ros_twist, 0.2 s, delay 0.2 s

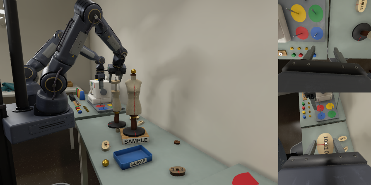R 480 -136 319, 25 54 -81, 90 -43 -1, 57. L 553 128 233, 0 -1 -100, -42 -91 1, 64. Base. Camera -250 -1009 429, 73 66 -17, 67 -75 0

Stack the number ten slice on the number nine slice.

right_twist: {linear: {x: -0.001, y: 0.004, z: -0.080}, angular: {x: -0.15, y: 0.10, z: 0.00}}
right_gripper: {position: 0.055}
left_twist: {linear: {x: 0.000, y: 0.001, z: 0.000}, angular: {x: 0.00, y: 0.00, z: 0.00}}
left_gripper: {position: 0.064}
cmd_vel: {linear: {x: 0.000, y: 0.000}, angular: {z: 0.00}}
